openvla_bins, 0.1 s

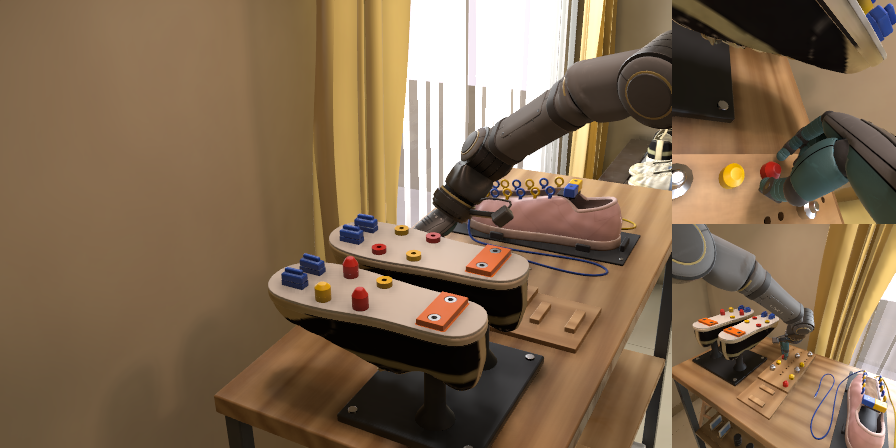R 129 91 1162, 6 91 42, -97 15 -19, 13, tips 13 21 105, 13 59 105, 5 36 62. Base. Camera 612, -6 -91 -42

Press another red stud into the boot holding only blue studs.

128 128 128 128 128 128 23 128 129 128 128 128 128 128 128 128 128 128 128
